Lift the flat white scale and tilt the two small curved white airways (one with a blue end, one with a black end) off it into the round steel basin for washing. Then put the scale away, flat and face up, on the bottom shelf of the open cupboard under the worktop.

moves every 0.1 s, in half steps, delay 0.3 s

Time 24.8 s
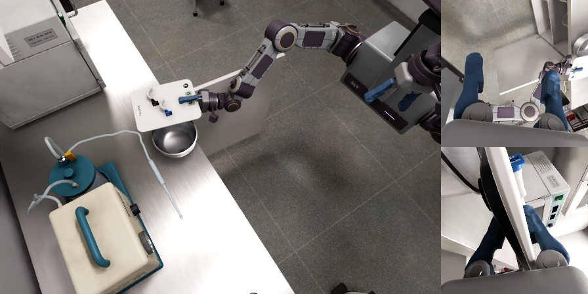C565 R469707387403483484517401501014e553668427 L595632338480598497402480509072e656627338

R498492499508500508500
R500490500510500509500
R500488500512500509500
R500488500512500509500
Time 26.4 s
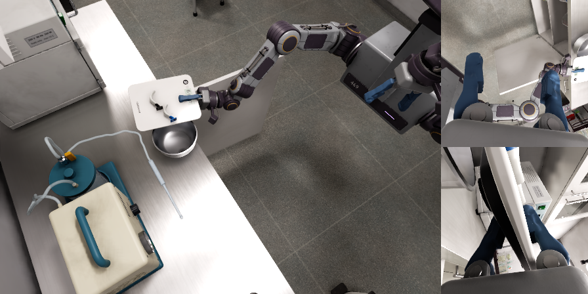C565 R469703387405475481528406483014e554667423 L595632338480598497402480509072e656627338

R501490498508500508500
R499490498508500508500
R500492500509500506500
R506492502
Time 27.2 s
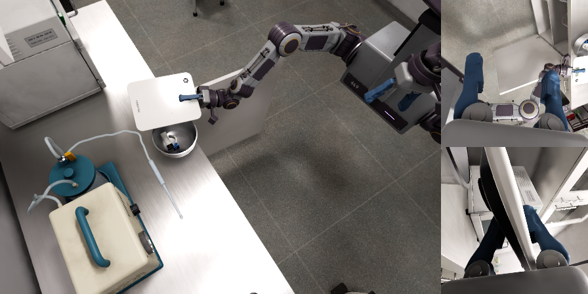C565 R469701387407472478533409474014e555666421 L595632338480598497402480509072e656627338

R596500520487488478500
R610500524483486472500
R618500524481484470500
R622500525479484469500
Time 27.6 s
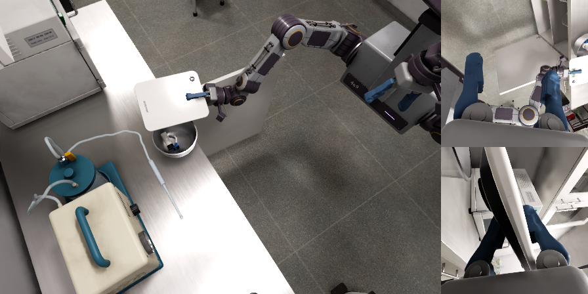C565 R477701388406476474530408475014e557659424 L595632338480598497402480509072e656627338

R624502526479484469500
R614502523481486472500
R602502520484486475500
R581500516486490482500
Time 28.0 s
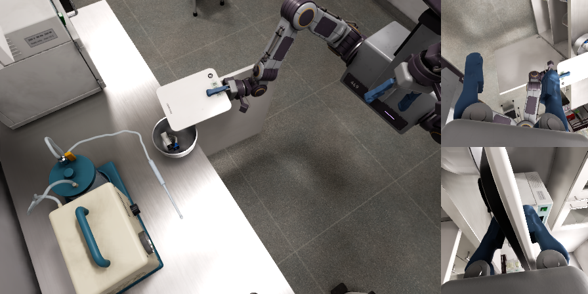C565 R495701392406489468516402486014e563646431 L595632338480598497402480509072e656627338

R561500512489492487500
R537498508492496492500
hold
hold
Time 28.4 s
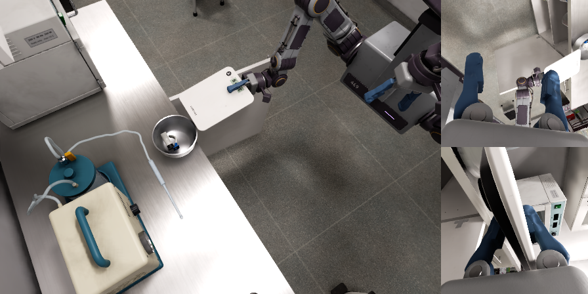C565 R513702396408501461501400496014e572637432 L595632338480598497402480509072e656627338

hold
hold
hold
R500514500500500500500e489508493 L495516509504498499500
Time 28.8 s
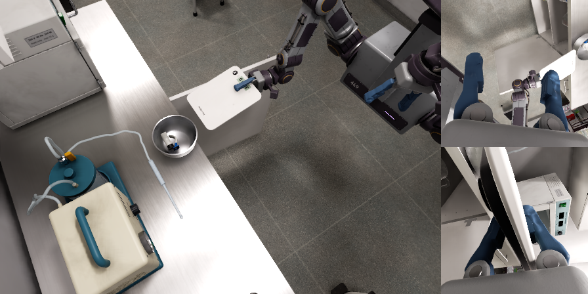C565 R518701397409503460497400499014e575634431 L595632338480598497402480509072e656627338

R500532500501500496500e479520486 L489532518509494496500
R500560500504500493500e465536476 L483558533515490492500
R500580500505500491500e455550467 L475578545522488489500
R500600500505500489500e447568460 L470598556526486488500
R500612500505500489500e445580458 L469610562528482487500
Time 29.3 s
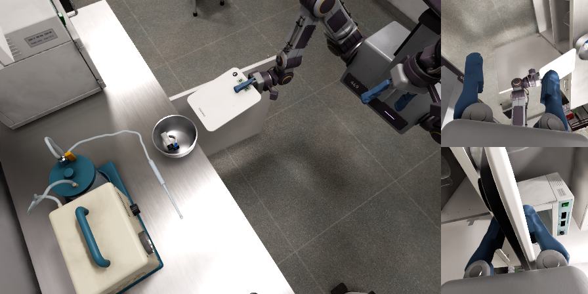C565 R518705397409505460495400498014e574635430 L594635339481598499402481507072e656626338

R500618500e443594458 L472618559528480487500
R500618500e447604459 L477622554526478487500
R502618501501500498500e455612461 L486626542522474489500
R502620501e461616469 L498630531515472490500
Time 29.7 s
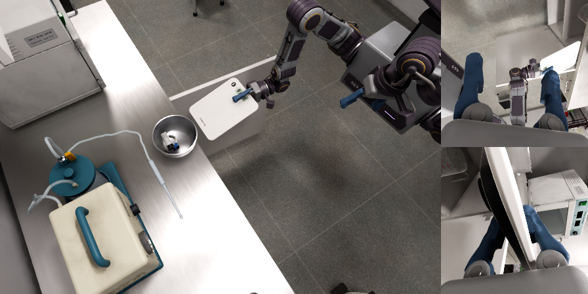C565 R517721397409512460489401495014e566645424 L590651348487599511401487497072e656626338

R502620501e470618473 L507634519511468491500
R502618501e476616481 L514636510506466491500
R502618501e486616482 L520634501502466492500
R502618501e493618488 L531630494498468493500e505496551
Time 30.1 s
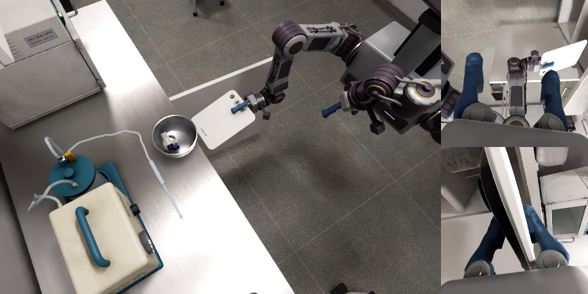C565 R517740396409513460488401495014e558663418 L587671355492598520402495482072e656626343

R502618501e502618492 L544624483493470494500e518492519
R502618501 L557618474487472494500e527490493
R502618499 L570612465483474495500e528490481
R502618499 L578606459479476494500e523492477
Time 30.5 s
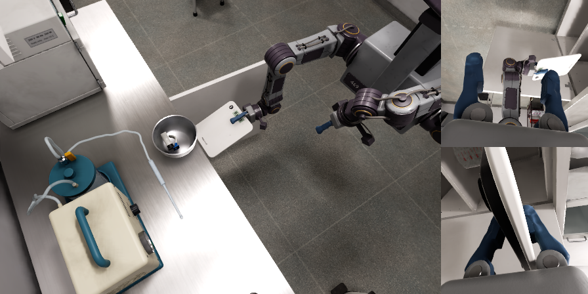C565 R517759396409513460488401495014e555682415 L591693356492598520407500464072e655625354

R502612501 L578600459477478494500e512496470
R502602501 L573592460479480494500e502500463
R502584501 L561574467481484495500e495504459
R502564501 L546556475485488496500e491506464
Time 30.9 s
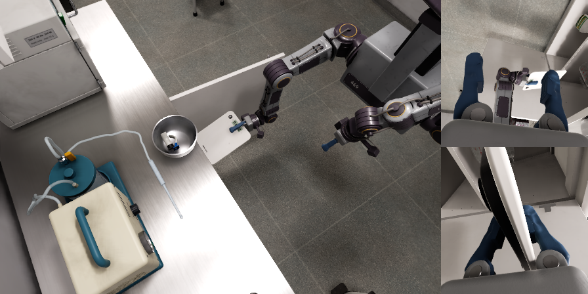C565 R517779396409513460488401495014e557701415 L602711350493599511413499451072e659623352

R500538500 L529534485
hold
hold
R499500498
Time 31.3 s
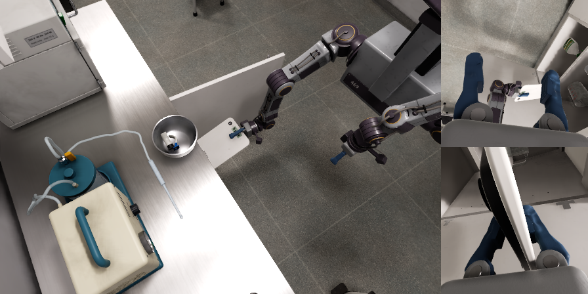C565 R518792397409514460487401495014e562716418 L611723345495600501418496443072e659624346

hold
hold
hold
hold
